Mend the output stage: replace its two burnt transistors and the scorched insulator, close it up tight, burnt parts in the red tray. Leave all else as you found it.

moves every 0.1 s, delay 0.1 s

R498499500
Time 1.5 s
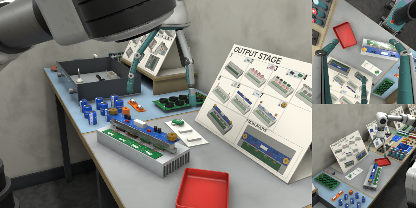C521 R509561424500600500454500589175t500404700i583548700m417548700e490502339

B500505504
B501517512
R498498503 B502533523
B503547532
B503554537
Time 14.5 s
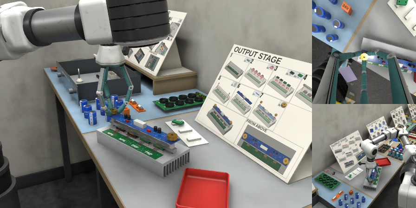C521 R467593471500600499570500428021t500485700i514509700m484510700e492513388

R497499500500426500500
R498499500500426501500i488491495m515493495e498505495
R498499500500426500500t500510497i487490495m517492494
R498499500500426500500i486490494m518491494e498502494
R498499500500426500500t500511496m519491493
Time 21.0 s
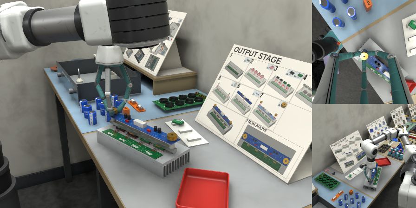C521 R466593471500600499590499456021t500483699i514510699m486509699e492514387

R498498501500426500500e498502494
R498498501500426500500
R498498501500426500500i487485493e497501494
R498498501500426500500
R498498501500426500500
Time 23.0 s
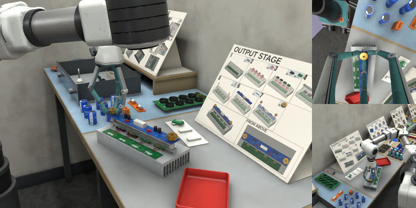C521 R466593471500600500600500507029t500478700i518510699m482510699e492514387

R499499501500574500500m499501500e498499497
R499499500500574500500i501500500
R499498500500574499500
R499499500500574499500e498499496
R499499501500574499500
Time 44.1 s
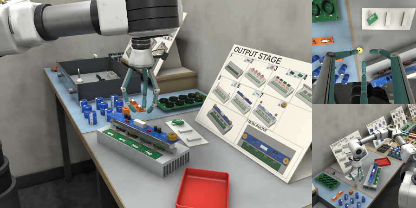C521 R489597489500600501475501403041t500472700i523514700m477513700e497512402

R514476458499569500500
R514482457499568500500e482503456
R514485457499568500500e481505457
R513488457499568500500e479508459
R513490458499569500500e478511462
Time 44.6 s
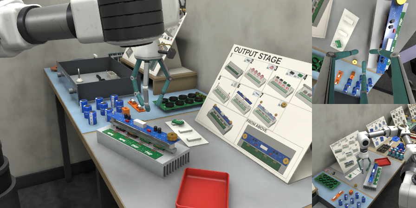C521 R496588468500600501402500483041t500472700i523514700m477513700e488513379

R513492458499569500500e476512463
R514493457500569500500e475514464
R515495455500568500500e475516465
R516495453499568500500
R516496450499568500500
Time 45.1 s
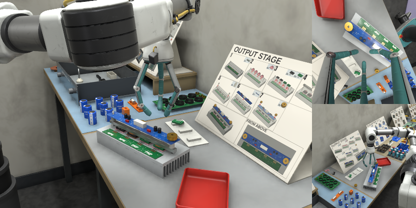C521 R502586451500600501428499569041t500472700i523514700m477513700e479518366

R516498448499567500500
R515502451499557500500
R513506460499544500500
R507505476499526500500
R503502489
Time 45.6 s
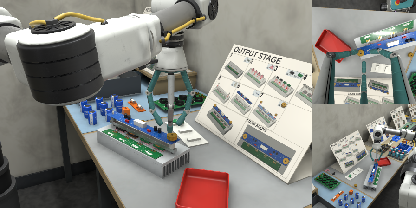C521 R510587430500600500506500600041t500472700i523514700m477513700e468526354

hold
hold
R499499501500500500500
hold
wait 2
R498499501500507499500
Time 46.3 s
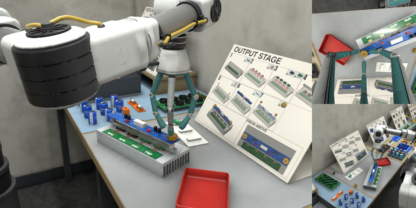C521 R510587428500600500512500599041t500472700i523514700m477513700e466527352

R499499501500514499500
R499500502500519499500
R500501502500519500500
R500504501500514500500
R499508501
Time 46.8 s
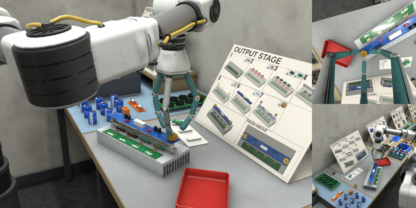C521 R511588429500600500533500594041t500472700i523514700m477513700e467527353

R498510500
R498510500
R499508500
R499506500
hold
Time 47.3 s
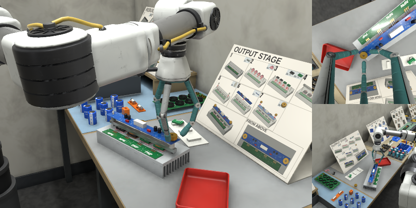C521 R511592429500600500537500593041t500472700i523514700m477513700e466527352

hold
hold
R499499501t500505500i495497500m504498500
hold
Rt500505500i495497500m504498500
Rt500505500i495497500m504498500
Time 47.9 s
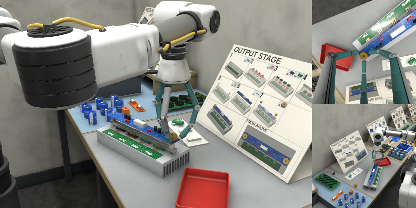C521 R511593429500600500537500593032t500477700i519511700m480512699e466527352

Rt500505500i495497500m504498500
Rt500505500i495497500m504497500
Rt500500499i499499500m504497500
Rt500500499m504497500
Rt500505499i495497498m503499499
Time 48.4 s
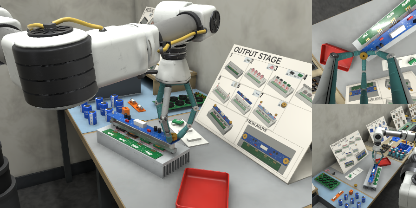C521 R511593429500600500537500593024t500479699i515509700m485508700e466527352

Rt500510498i489494496m507496497
Rt500512497i487492495m510494496
hold
Rm510494496
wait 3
R498498500500475500500
R498498500500450500500
R498498500500432500500
R498498500500428500500i490490495m511496496
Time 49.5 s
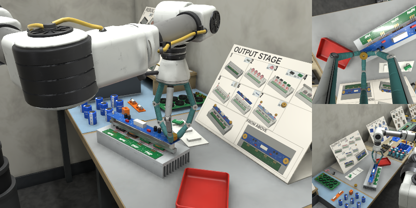C521 R511593429500600500513500599021t500482699i513509700m485507699e466527352

R498498500500426500500
R498498500500426500500e497503499
R498498500500426500500
R498498500500426500500i490489496m512496496
R499498500500426500500
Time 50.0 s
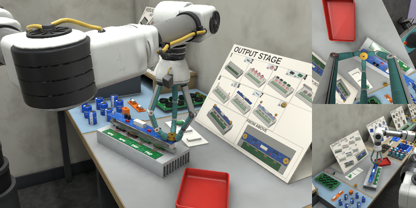C521 R510593429500600500411500546021t500482699i513509699m485508699e466528352

R499498500500426500500
R499498500500426500500
R499498500500426500500
R499498500500426500500i488489495m512494496
R499498500500426500500
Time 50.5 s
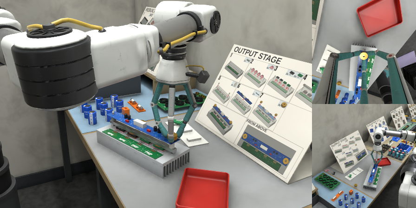C521 R510593429499600500420499440021t500482699i514509700m486509699e466527352

R499498500500426500500t500511496i487488494m513493495
R499498500500426500500t500512496i486487494m514493495
R499498501500426500500t500513496i484486493m516492494
R499498501500426500500
R499498501500426500500i485486493
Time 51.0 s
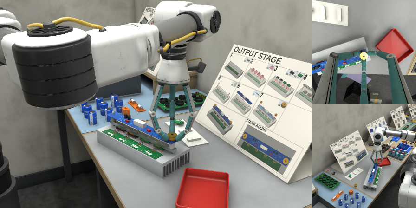C521 R511593428500600499508499400021t500482699i514509700m486508699e466527352

R499498501500426500500
R499498501500426500500e499501500
R499498501500426501500
R499498501500426501500
R499498501500426500500
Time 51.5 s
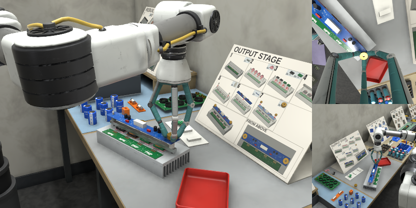C521 R511593429500600499593500464021t500482699i514508700m486508699e466527352

R498498501500426500500
R498498501500430500500e498500499
R498498501500451500500
R498498501500475500500
R498498501500492500500
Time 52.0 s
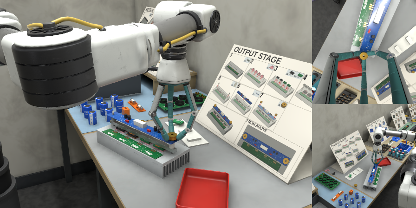C521 R511593429500600500576500565021t500482699i514508700m486508699e466527352

hold
hold
R498498501500525500500t500510498i489490496m512494496
R498498501500550500500t500503499i496496499m504498499
R498498501500568500500t500499500i500501500m499500500
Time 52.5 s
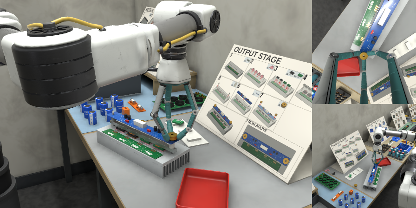C521 R511593429500600500583500556021t500482700i515507700m487509699e466527352

R498498500500573500500i500503500m498499500
R498499499500574500500t500498500i501503500m498498500
R498499499500574500500t500497500i502502500m498498500
R498499500500574500500
R499498501500574500500t500500499m499500499
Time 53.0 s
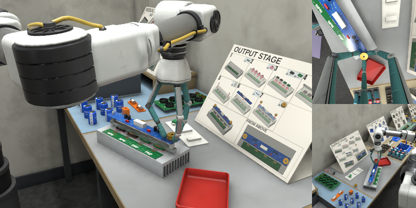C521 R511593429500600500588500452027t500478699i517510700m483510700e466527352

R499498500500574499500t500501500
R499499500499574500500i502501500m499501500
R498499500500574500500
R498499501500574500500t500499500
R498498500500574499500m499500500
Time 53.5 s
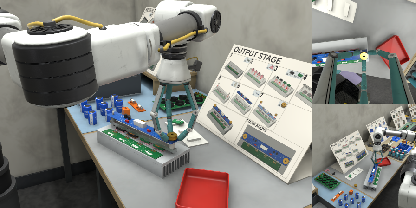C521 R511593429499600500494500400030t500479699i519511700m482511699e466526352

R499498500500573500500
R499498500500573500500
R499499501500574500500
R498499501500574500500
R498499500500574500500
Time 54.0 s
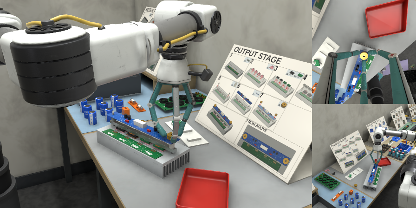C521 R511593429499600501408500461031t500478699i519511700m481511699e466526352

R499498500500574500500
R499498500499574500500
R499498501499574500500
R498499501500574500500
R498499500500574500500e499502498
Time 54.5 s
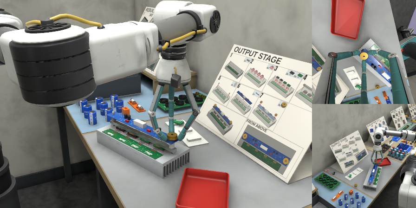C521 R511593429500600500418500558031t500478699i519511700m481511699e466526352

R498499500500574500500t500502500i497498499m502499500
R499498500500574500500t500504500i495497499m504498500
R499498501500570500500t500504500i495497500
R498498500500549500500t500504500i496498500m504498500
Rt500501499i498499499m502498499
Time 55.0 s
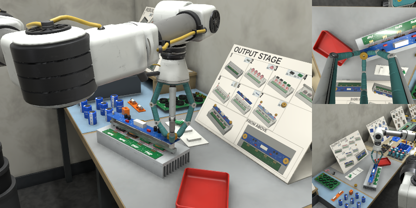C521 R510593429500600500525500597024t500481699i516508700m483510700e466526352

Rt500505498i492497497m509494497
Rt500510496i485494494m514491494
Rt500512497i483493494m516490494
R499498501500496500500t500511497m515490494
R499498501500476500500t500510497i483494494
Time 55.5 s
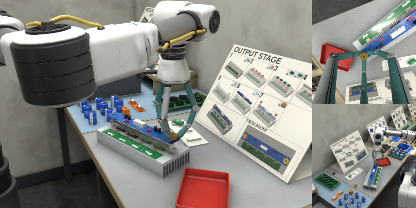C521 R510593429500600500536500593021t500483698i515507699m485509699e466526352

R499498501500452500500
R499498500500434499500m516492494
R499498500500428499500
R499498501500426500500
R499498501500426500500i485492494m517493494
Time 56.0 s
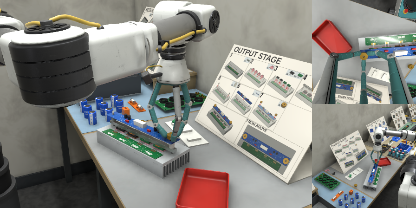C521 R510593429500600500459500591021t500483698i514508699m484508699e466526352

R499498501500426500500
R499498501500426500500
R499498502500426500500
R499498502500426500500
R498498502500426500500m517494494
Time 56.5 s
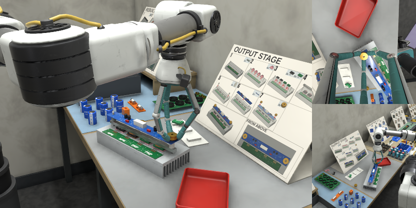C521 R511593428500600500400500503021t500483698i514508699m484508699e466526352

R498498501500426500500
R498498501500426500500
R498498501500426500500
R498498501500426500500
R497498501500426500500
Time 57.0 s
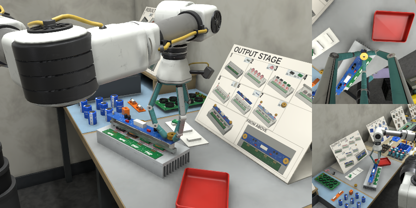C521 R511593429499600500444500417021t500484698i515508699m485509699e466526352

R497498501500426500500t500509498i483494494
R498498500500426500500
R498498500500426500500
R498498500500426500500
R498498500500426500500
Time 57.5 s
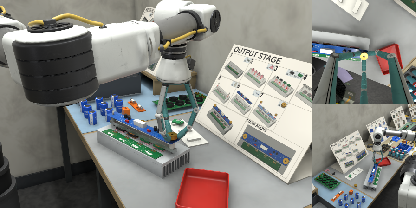C521 R511593429500600500560500420021t500484699i514509699m485509699e466526352

R498498500500426500500
R499498500500426500500
R499498500500426500500
R499498500500426500500
R499498500500430500500
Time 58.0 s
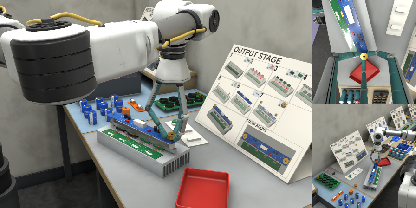C521 R510593429500600500598500519021t500484699i514509699m484509699e466525352

R499498500500451500500
R499498500500475500500m518494494
Re501504500
hold
hold
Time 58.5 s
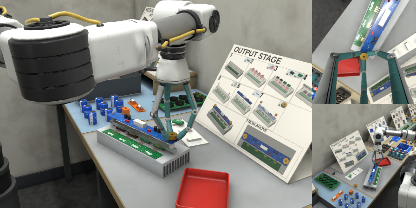C521 R510593429500600500574500567021t500484699i514509699m485509699e466525352

hold
hold
R499499501500525500500t500506498i488495496m514496496
R499498501500549500500t500502500i496498499m505499499
R499498501500568500500t500499500i500501500m499500500
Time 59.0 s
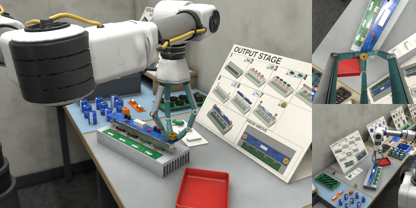C521 R510593429500600500583500556021t500483699i515508699m485510699e466526352

R499499501500572500500t500499500i500502500m498499500
R499499500500574500500t500498500i500502500m498500500
R499499500499574500500t500498500i501502500m498501500
R499498500499574500500m498501500
R498498501500574499500m499500500
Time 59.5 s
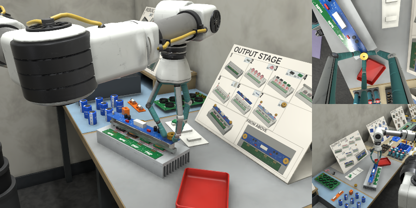C521 R511593429499600500588500452027t500480699i517510699m482511700e466526352

R498498501500574499500t500499500i501500500
R498499500500574500500t500499500i502500500
R499499500500574500500t500499500
R499499500500574500500t500499500
R499498500500574500500
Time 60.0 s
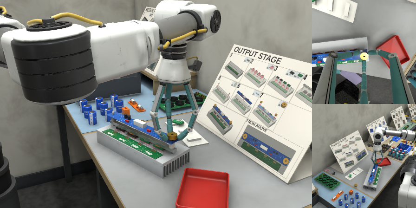C521 R511593429499600500494500400030t500479699i519511699m481511700e466525352

R498498500500573500500
R499499501500573500500
R498499501499574500500
R498499500499574500500
R498498500499574500500
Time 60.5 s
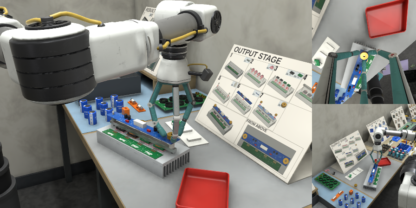C521 R511593429499600501413500451031t500478699i519511699m481511700e466525352

R499498500500574499500
R499498500500574499500
R499499500500574500500
R499499501500574500500
R499499501500574500500
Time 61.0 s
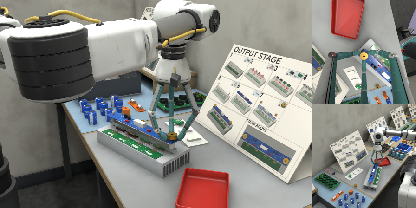C521 R511593429500600500425500566031t500478699i519511699m481511700e465525352

R498499501500574500500t500502500i498499500m502498500
R498498500500574500500t500504500i496498500m504497500
R498498500500569500500t500504500m504497500
R499498500500549500500t500504500i496498500m505498500
Rt500501500i499499500m502499500
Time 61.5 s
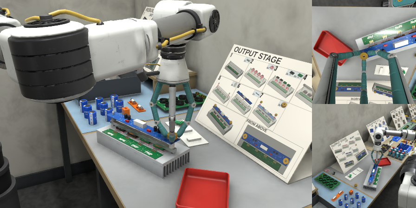C521 R511593429500600500524500597024t500481699i516509700m484509700e466525352

R499499501500508500500t500505498i493496497m507495497
Rt500509497i488494496m511491495
Ri489495496m510491495
R498498500500496500500
R498498500500475500500
